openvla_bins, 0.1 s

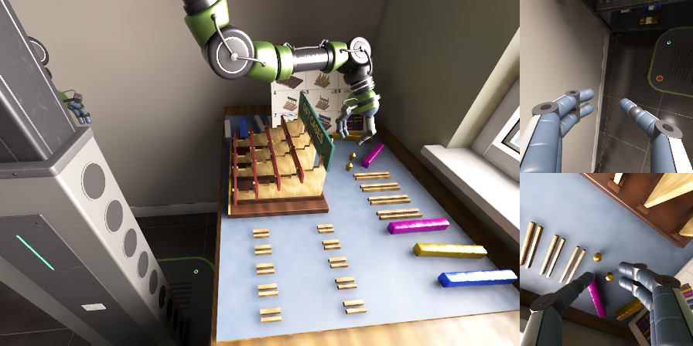R 291 -115 750, -1 74 67, -66 -51 55, 34, tips 0 -26 145, 12 25 147, -12 25 147. L -593 -155 790, 7 42 90, 10 90 -43, 36, tips 0 27 146, 12 -26 147, -12 -26 147. Base. Camera 523, 1 -77 -64

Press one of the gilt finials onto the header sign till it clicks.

130 135 132 125 127 126 68 128 128 128 128 128 128 128 128 128 128 128 128 128 128 128 73 128 128 128 128 128 128 128 128 128 128 128 128
